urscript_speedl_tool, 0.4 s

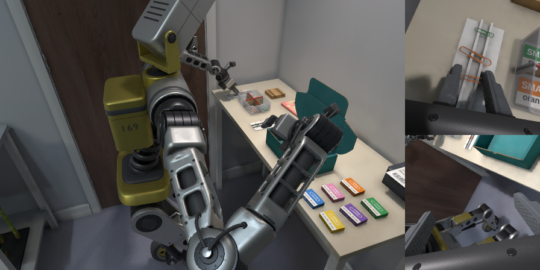R 193 435 589, -5 61 79, 79 51 -34, 110. L 157 699 1386, 57 79 23, 38 0 -93, 30. Base. Camera 720, -2 58 82, 100 4 0

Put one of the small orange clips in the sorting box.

speedl(in_tool([0.000, 0.000, 0.000, 0.00, 0.00, 0.00]), a=5) # right
rq_move(0) # right
speedl(in_tool([0.049, 0.008, -0.062, -0.01, -0.02, 0.00]), a=5) # left
rq_move(194) # left
set_base([0.000, 0.000, 0.000])
